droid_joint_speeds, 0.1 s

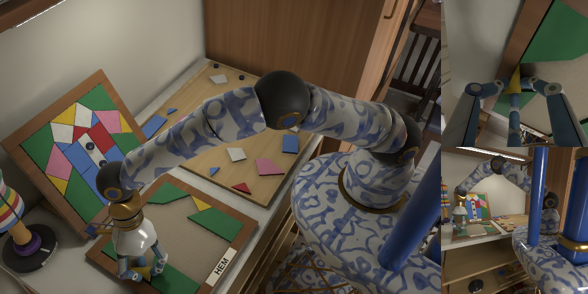R joints -62 51 -10 73 24 60 128, 331 499 31, -20 10 -97, 7 -99 -12, 22, tips 0 -19 146, 17 9 146, -17 9 146. Torso joints 527. Base. Camera -59 680 845, 46 -51 -73, -75 -66 -1

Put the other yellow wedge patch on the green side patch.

[0.00, 0.00, 0.00, 0.00, 0.00, 0.00, 0.00, 0.84, 0.000, 0.000, 0.000, 0.021, 0.001, 0.000, -0.020, 0.010, 0.000, 0.000, 0.000, 0.000, 0.00]
